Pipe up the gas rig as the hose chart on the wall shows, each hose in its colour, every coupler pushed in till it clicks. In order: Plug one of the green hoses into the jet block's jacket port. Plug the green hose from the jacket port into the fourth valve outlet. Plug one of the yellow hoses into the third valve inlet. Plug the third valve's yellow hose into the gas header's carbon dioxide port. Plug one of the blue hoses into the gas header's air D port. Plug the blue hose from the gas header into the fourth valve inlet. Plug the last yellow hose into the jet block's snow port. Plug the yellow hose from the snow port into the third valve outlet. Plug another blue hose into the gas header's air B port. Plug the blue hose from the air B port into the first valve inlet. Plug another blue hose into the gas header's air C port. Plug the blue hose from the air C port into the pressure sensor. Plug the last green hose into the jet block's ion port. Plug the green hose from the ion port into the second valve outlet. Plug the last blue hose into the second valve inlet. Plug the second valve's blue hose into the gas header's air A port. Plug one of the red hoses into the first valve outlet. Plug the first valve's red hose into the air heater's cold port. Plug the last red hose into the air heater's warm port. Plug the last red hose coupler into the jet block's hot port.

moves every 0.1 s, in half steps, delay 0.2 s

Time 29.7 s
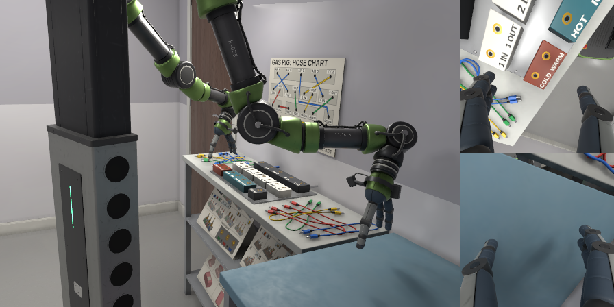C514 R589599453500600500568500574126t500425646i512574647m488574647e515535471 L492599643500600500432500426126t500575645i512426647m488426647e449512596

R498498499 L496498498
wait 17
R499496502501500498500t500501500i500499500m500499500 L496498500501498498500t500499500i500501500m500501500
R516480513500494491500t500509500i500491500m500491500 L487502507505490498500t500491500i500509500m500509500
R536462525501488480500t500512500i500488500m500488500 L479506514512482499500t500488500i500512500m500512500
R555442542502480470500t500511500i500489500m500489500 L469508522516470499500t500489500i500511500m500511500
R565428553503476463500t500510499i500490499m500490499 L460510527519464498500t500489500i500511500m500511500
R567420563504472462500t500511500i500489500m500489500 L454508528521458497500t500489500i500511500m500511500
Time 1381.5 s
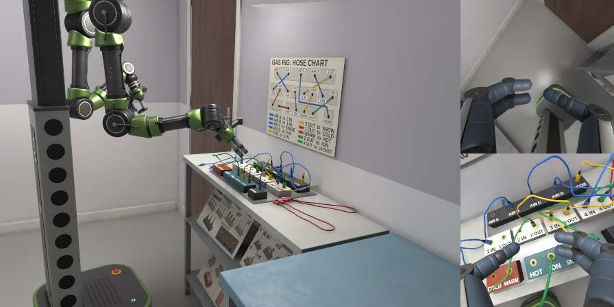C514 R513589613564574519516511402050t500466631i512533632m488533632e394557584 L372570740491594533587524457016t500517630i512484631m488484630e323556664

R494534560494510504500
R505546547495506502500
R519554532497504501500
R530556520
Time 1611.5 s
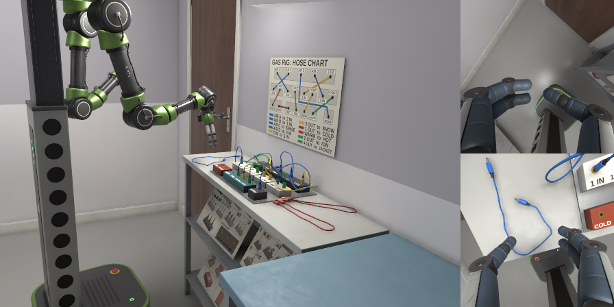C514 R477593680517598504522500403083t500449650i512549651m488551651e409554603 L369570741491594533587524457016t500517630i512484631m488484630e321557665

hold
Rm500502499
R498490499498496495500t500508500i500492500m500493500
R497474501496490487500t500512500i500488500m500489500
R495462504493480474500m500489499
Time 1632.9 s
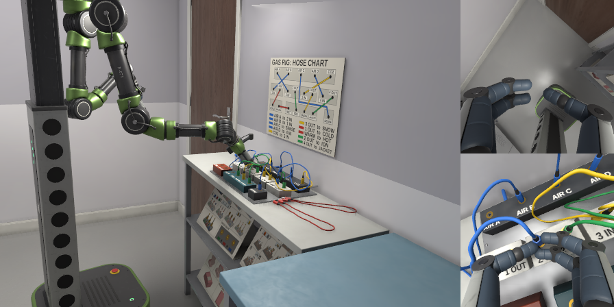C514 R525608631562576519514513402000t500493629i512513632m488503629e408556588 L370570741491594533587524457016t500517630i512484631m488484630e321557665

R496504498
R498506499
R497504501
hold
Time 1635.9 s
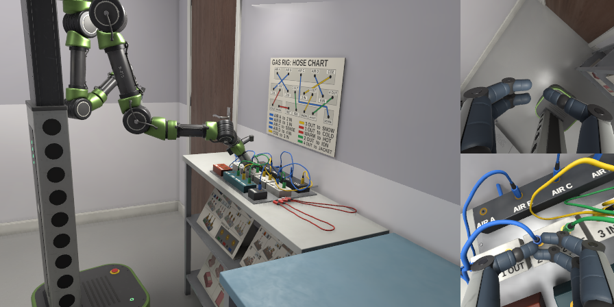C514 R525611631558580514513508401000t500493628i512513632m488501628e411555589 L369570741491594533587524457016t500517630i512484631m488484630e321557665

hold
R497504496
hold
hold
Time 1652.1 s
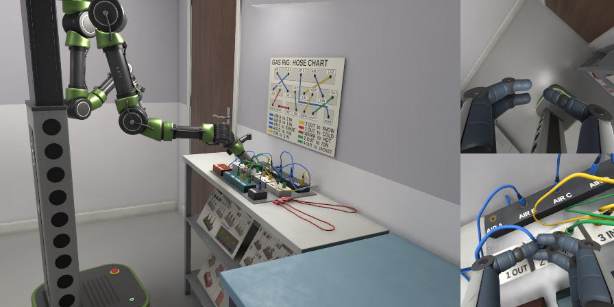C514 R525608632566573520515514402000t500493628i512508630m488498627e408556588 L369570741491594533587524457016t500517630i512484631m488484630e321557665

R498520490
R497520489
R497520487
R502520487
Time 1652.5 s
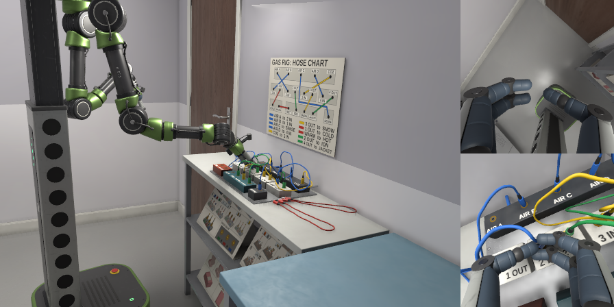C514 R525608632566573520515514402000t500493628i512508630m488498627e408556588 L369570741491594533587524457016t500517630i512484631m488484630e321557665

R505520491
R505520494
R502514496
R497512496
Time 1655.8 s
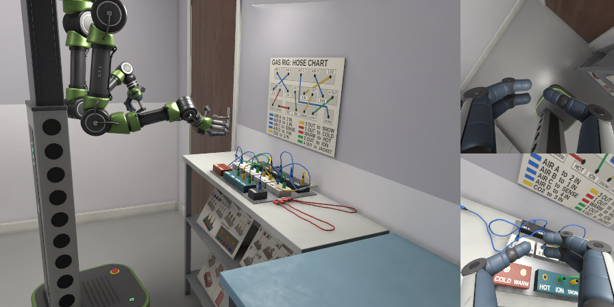C514 R494575640587535534549446431016t500482630i512517631m488516631e374556579 L369570741491594533587524457016t500517630i512484631m488484630e321557665

R484494537468458457500
R485496537468458457500
R486496536468458457500
R488498537467458459500
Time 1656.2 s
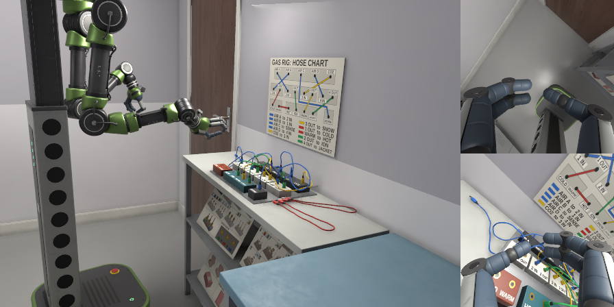C514 R492574646584521550546424455016t500482630i512517631m488516631e373556579 L369570741491594533587524457016t500517630i512484631m488484630e321557665

R488498537467456459500
R490498537467456459500
R493498537467456459500
R493498537467456459500
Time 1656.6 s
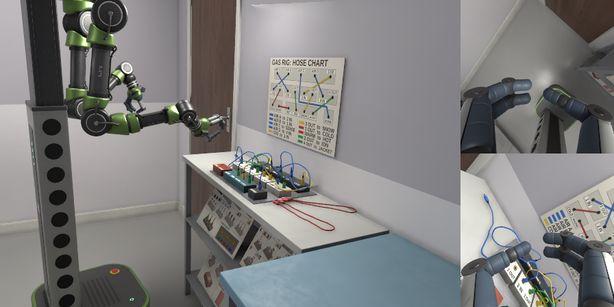C514 R490573653574513566534408481016t500482630i512517631m488516631e375556579 L369570741491594533587524457016t500517630i512484631m488484630e321557665

R493496537466456460500
R493496537466454460500
R495496536466454460500
R497498537468454461500
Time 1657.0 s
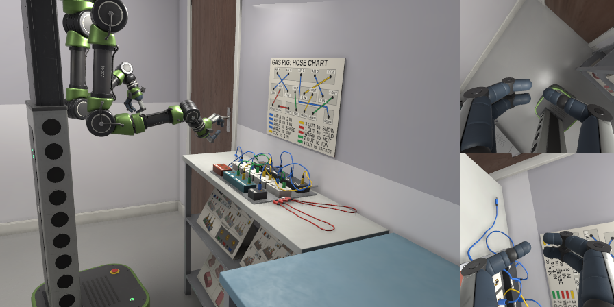C514 R489573660558512581513401505016t500482630i512517631m488516631e380557581 L369570741491594533587524457016t500517630i512484631m488484630e321557665

R497498537468454461500
R499498538467454463500
R499498538465454462500
R501498537465454462500
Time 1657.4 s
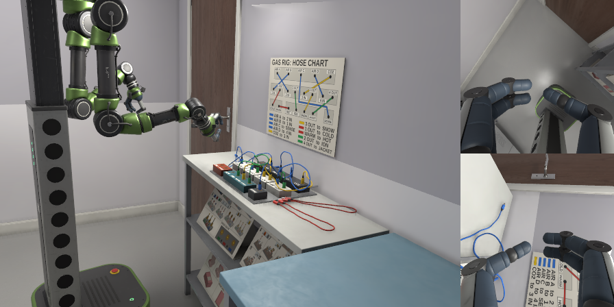C514 R488573665541516590491403521016t500482630i512517631m488516631e385558583 L369570741491594533587524457016t500517630i512484631m488484630e321557665

R501498537465454462500
R503500538465454462500
R505498539467454463500
R508500538465454464500
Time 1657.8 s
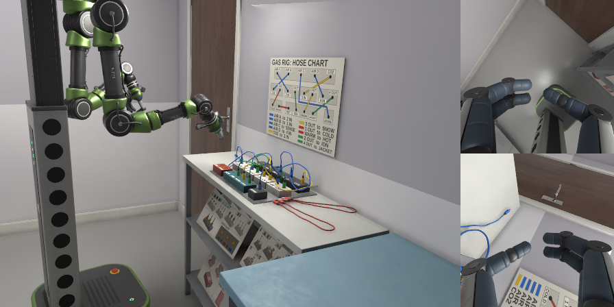C514 R488573672521527594463413533016t500482630i512517631m488516631e393558587 L369570741491594533587524457016t500517630i512484631m488484630e321557665

R508500538465454464500
R509502540464454466500
R509502540464454466500
R509504543464454466500
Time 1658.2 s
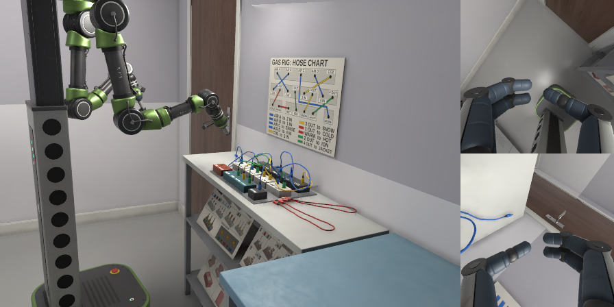C514 R489574678503543590438430536016t500482630i512517631m488516631e402557592 L369570741491594533587524457016t500517630i512484631m488484630e321557665

R510504546464454466500
R507508553464454466500
R507508557463454468500
R503510555467460472500
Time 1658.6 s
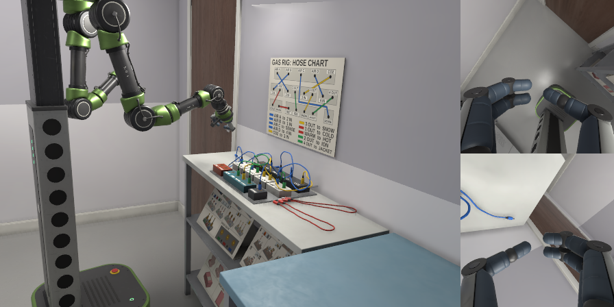C514 R490575685491562578417451529016t500482630i512517631m488516631e410554599 L369570741491594533587524457016t500517630i512484631m488484630e321557665

R502510548473470477500
R500508531485482486500
hold
hold
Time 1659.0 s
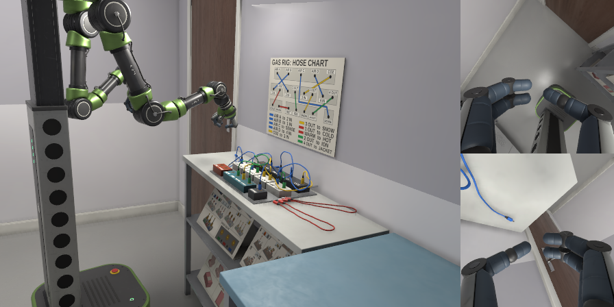C514 R491578694486576563406469516016t500482630i512517631m488516631e417551607 L369570741491594533587524457016t500517630i512484631m488484630e321557665

hold
hold
hold
B501500500
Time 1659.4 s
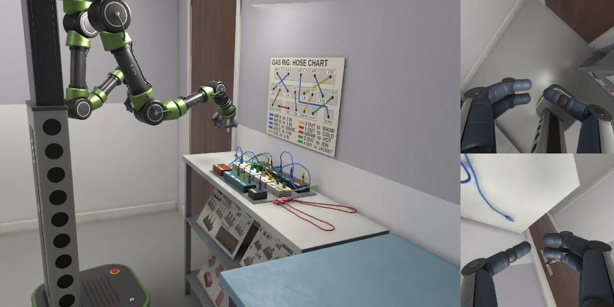C514 R491578695486577562405471515016t500482630i512517631m488516631e418550609 L369570741491594533587524457016t500517630i512484631m488484630e321557665

B508503504
B520507511
B532512517
R503504511 B536513518
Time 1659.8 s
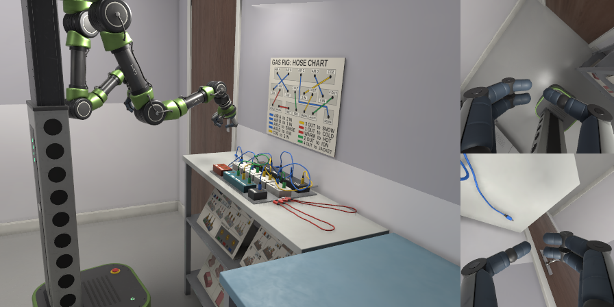C514 R492577699485577562405471513016t500482630i512517631m488516631e420550613 L369570743490594534588524458016t500517630i512484631m488484630e323557668

B530511515
B517506509
hold
hold
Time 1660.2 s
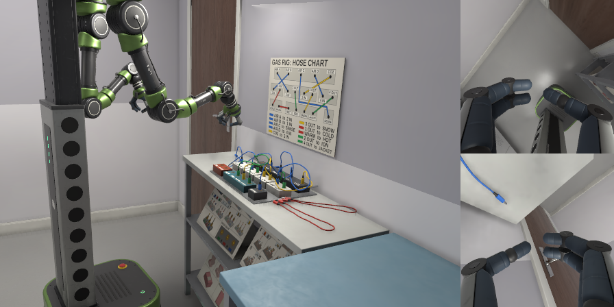C514 R497579718482578560405471510016t500482630i512517631m488516631e427550625 L373571757488594532589524462016t500517630i512484631m488484630e328557676

R491490482
hold
hold
hold
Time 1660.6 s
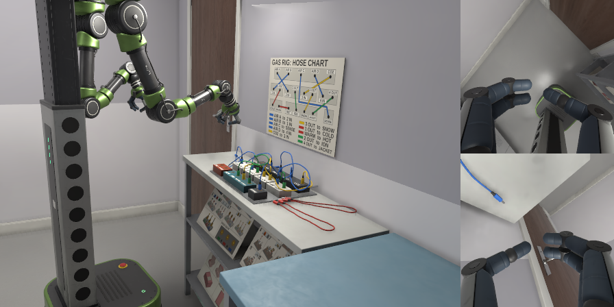C514 R495577715483577561405472509016t500482630i512517631m488516631e427550626 L371569753489594533589524462016t500517630i512484631m488484630e328557676

hold
hold
hold
hold
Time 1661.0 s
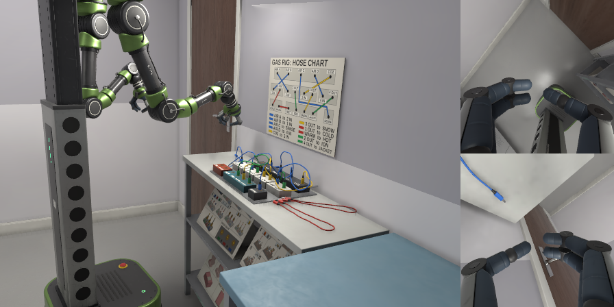C514 R497579717482577561405471509016t500482630i512517631m488516631e428550627 L373571756489594533589524462016t500517630i512484631m488484630e328557677

hold
hold
R514528503
R527554505
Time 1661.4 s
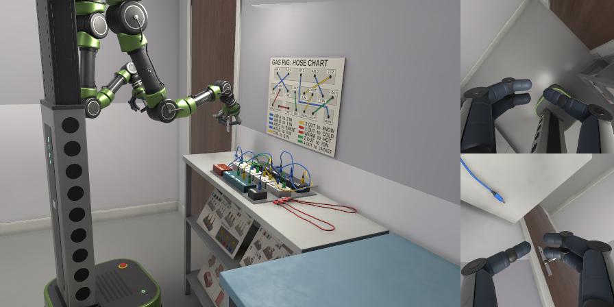C514 R496578716483577561405471509016t500482630i512517631m488516631e428550626 L372570755489594533589524462016t500517630i512484631m488484630e328557677

R538574504
R540582505
R540584505
R537586507
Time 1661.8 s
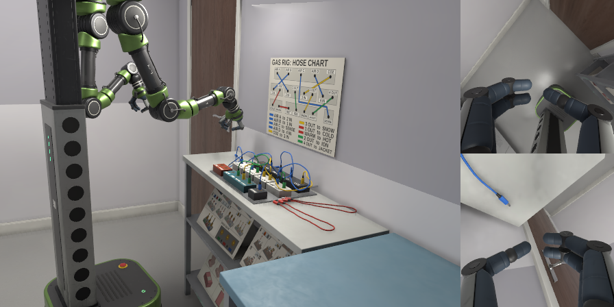C514 R501588717482577561405471509016t500482630i512517631m488516631e430549628 L372570755489594533589524462016t500517630i512484631m488484630e328557677

R534588508
R529588508
R524590510498502499500
R518584509
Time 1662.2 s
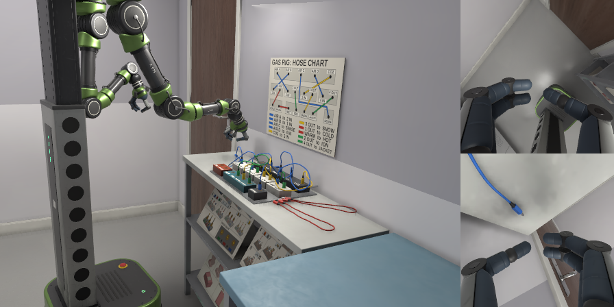C514 R507603719482577561405471509016t500483630i512517631m488516631e435546631 L372570755489594533589524462016t500517630i512484631m488484630e328557677

R510560507
R504532502
R502510501
hold
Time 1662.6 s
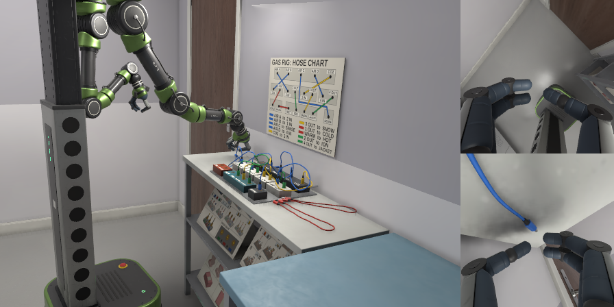C514 R510614721482578560405471510016t500483630i512517631m488516631e439543634 L372570755489594533589524462016t500517630i512484631m488484630e328557677

hold
hold
R496508498
R496516495
R494524495500498500500
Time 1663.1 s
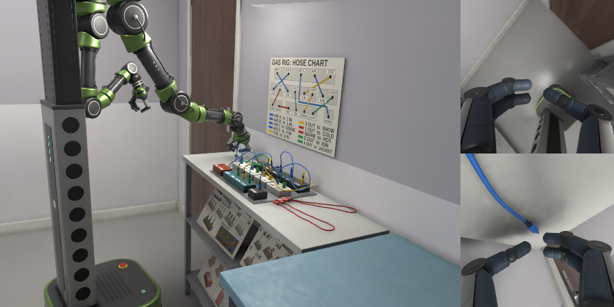C514 R510615721483578560405471510016t500483630i512517631m488516631e440542634 L372570755489594533589524462016t500517630i512484631m488484630e328557677

R496524495
R497522496
R498516499
hold
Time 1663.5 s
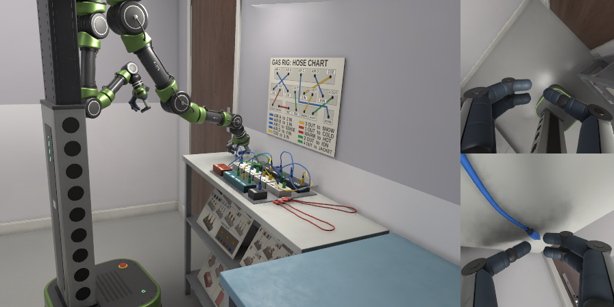C514 R509618720482578560405471509016t500483630i512517631m488516631e440542635 L372570755489594533589524462016t500517630i512484631m488484630e328557677

hold
hold
hold
R499502497499500502500t500505500i500495500m500495500
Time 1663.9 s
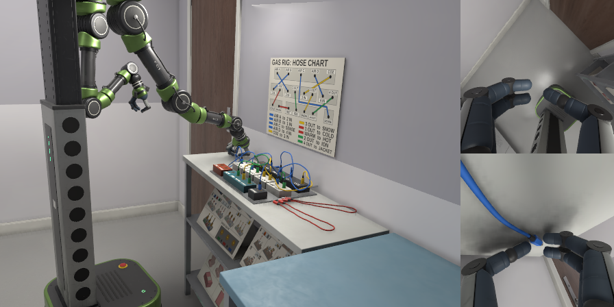C514 R509620720482578560405471509016t500483629i512517631m488516631e441541635 L372570755489594533589524462016t500517630i512484631m488484630e328557677

R501504498500500504500
R501506498498500508500t500505500i500495500m500495500
R501506498498500508500t500505500i500495500m500495500
Rt500499501i500499500m500495500
R498504499498500504500m500495500
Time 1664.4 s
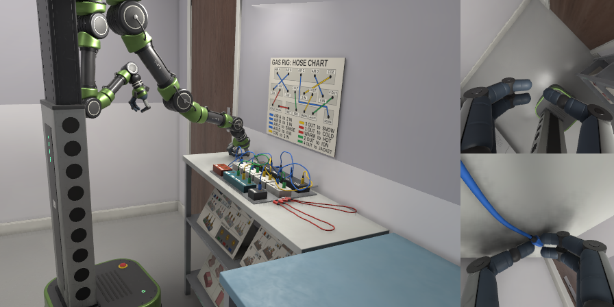C514 R510621720480578560405469509006t500488629i512513631m488511631e442540636 L372570755489594533589524462016t500517630i512484631m488484630e328557677

Rt500501500m500499499
Rt500502499i500498499m500499498
hold
hold
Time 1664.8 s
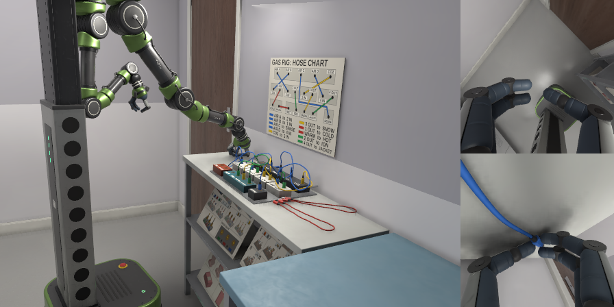C514 R510621720479578559406467510004t500489629i512513631m488508631e444539638 L372570755489594533589524462016t500517630i512484631m488484630e328557677

Rt500501500
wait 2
Rt500503499i500495499m500497499
Rt500507496i500492497m500495497
Rt500509495i500490496m500493496
hold
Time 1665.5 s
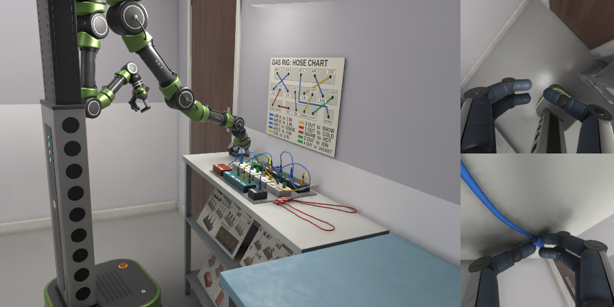C514 R510621720479578559406467510004t500490628i512513630m488508631e444538638 L372570755489594533589524462016t500517630i512484631m488484630e328557677

Ri500489495
Rm500497499
R496496498t500506497
R496486498
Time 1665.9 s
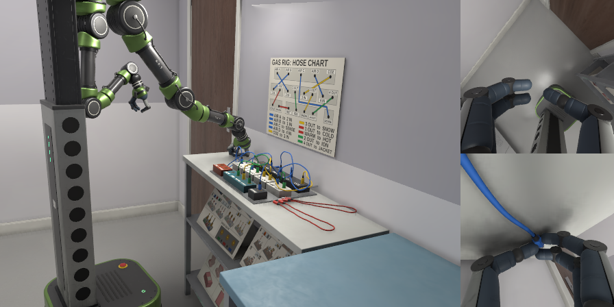C514 R510621720478578559406467510000t500493627i512513631m488503627e444538638 L372570755489594533589524462016t500517630i512484631m488484630e328557677

R496476498
R498468499t500505498
R499470497t500502501i500491496m500501501
R499474497t500500501i500492496m500502501
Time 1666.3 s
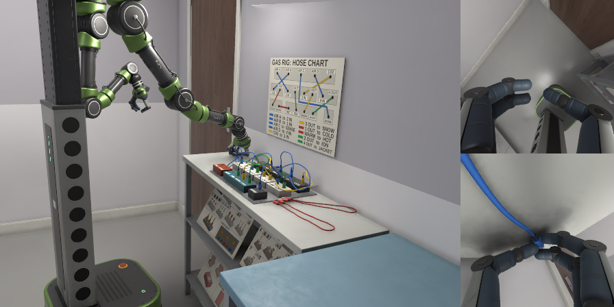C514 R510620720478578559406467510000t500493627i512513631m488502628e443539637 L372570755489594533589524462016t500517630i512484631m488484630e328557677

Rt500501500
R498490499
hold
hold
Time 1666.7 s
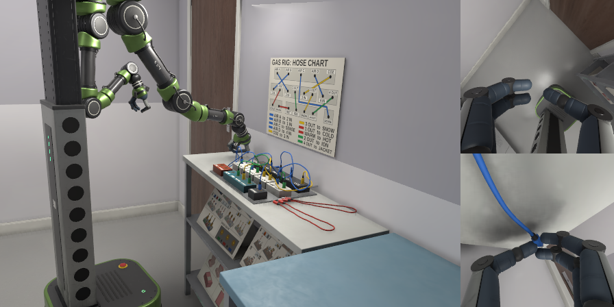C514 R510616720479578559406467510000t500491629i512512632m488504629e442541636 L372570755489594533589524462016t500517630i512484631m488484630e328557677

hold
R498474495502502501500
R496450491504504502500
R490420479506508505500
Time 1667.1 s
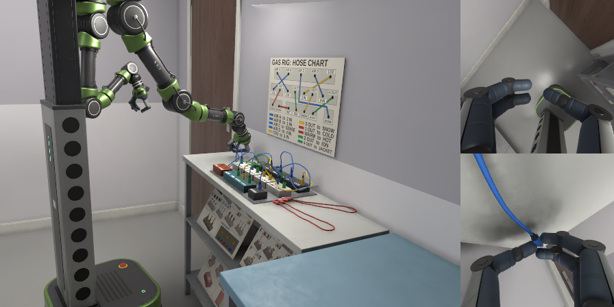C514 R510615720478578559406467510000t500491629i512512632m488504629e442541636 L372570755489594533589524462016t500517630i512484631m488484630e328557677

R483402467512514508500
R477392452516520513500t500503498
R475392444520526517500t500504498i500492495m500499500
R475398440525534522500t500505497i500491494m500498499
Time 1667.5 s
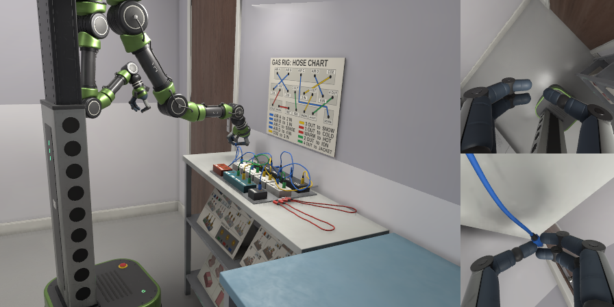C514 R508603717480575563408464513000t500491629i512512632m488504629e437545631 L372570755489594533589524462016t500517630i512484631m488484630e328557677

R477406439530540524500t500506497i500490494m500497499
R481418441535544529500t500507496i500489493m500497498
R485428445536546530500t500508496i500488493m500497498
R488438449537548532500t500507496
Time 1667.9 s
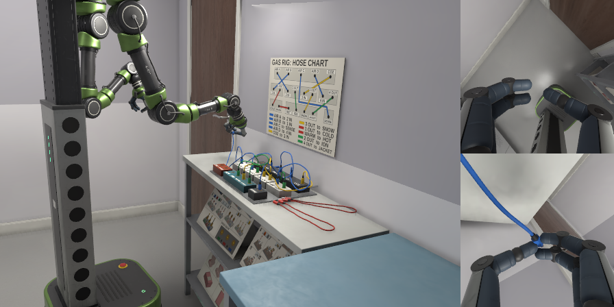C514 R505586708486563577416451525000t500492628i512512632m488503628e429551621 L372570755489594533589524462016t500517630i512484631m488484630e328557677

R491446453537548532500t500507496i500487492m500497498
R493452456537548532500
R494456459537548532500t500506497i500488492m500498499
R495458461537548532500t500505498i500489493m500499500
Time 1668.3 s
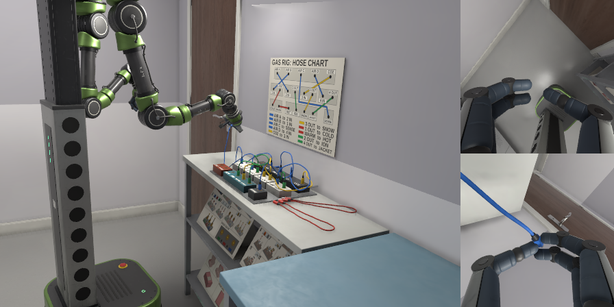C514 R503574699502542591438429534000t500493628i512513632m488501627e418555611 L372570755489594533589524462016t500517630i512484631m488484630e328557677

R495460461536546534500t500501500i500491494m500502501
R497460462536546534500
R497462462536546534500t500502500
R498464465536546534500
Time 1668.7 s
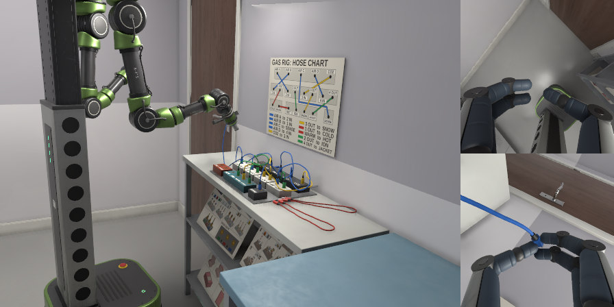C514 R503568694518526595459415532000t500492629i512512632m488502628e412557607 L372570755489594533589524462016t500517630i512484631m488484630e328557677

R498466465538546535500
R499468466538544535500
R499470466538544535500
R501474467537544537500
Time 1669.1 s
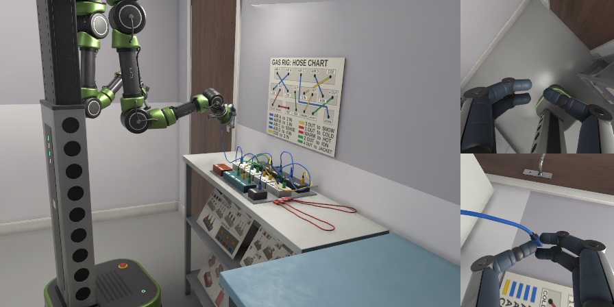C514 R504562688540513591484403520000t500491630i512512631m488503628e405558603 L372570755489594533589524462016t500517630i512484631m488484630e328557677

R503476468537544537500
R504476471537542537500
R506478471537542537500
R507482472539540538500
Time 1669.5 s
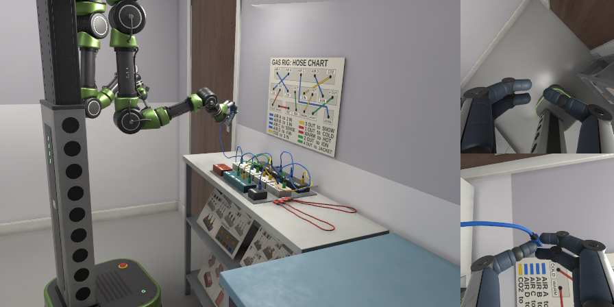C514 R505558683560505580508400500000t500491630i512512631m488503628e399558600 L372570755489594533589524462016t500517630i512484631m488484630e328557677

R510484471539540538500
R512486472539540538500
R512488472538540540500
R515490474540540541500
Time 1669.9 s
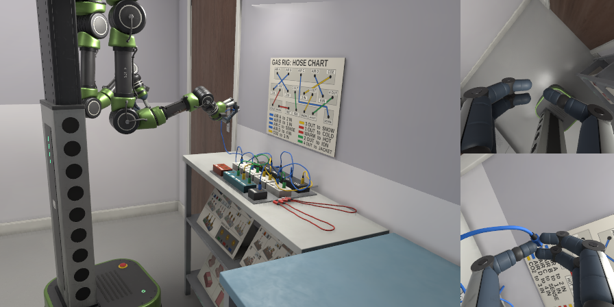C514 R507555677578504563528408472000t500491630i512512631m488503628e395557598 L372570755489594533589524462016t500517630i512484631m488484630e328557677

R518494473540538541500t500505497i500496499m500499500
R521498472539538542500t500505497i500499502m500498500
R523502473539538542500t500506496i500499501m500497499
R517502480531528532500t500506496i500497500m500496499
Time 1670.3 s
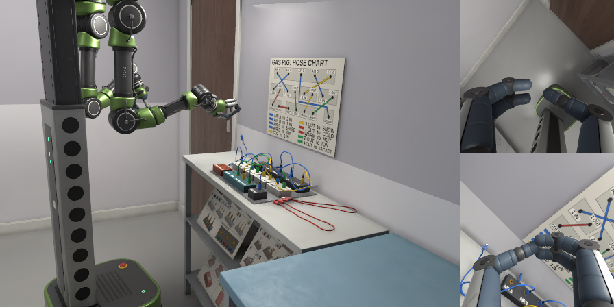C514 R510554674587510548537422449000t500494628i512505627m488504629e395557598 L372570755489594533589524462016t500517630i512484631m488484630e328557677

R509502487518516518500t500507496i500496499m500495498
Rt500507495i500495498m500494497
Rt500506496i500496499m500495498
Rt500502499i500499501m500498500
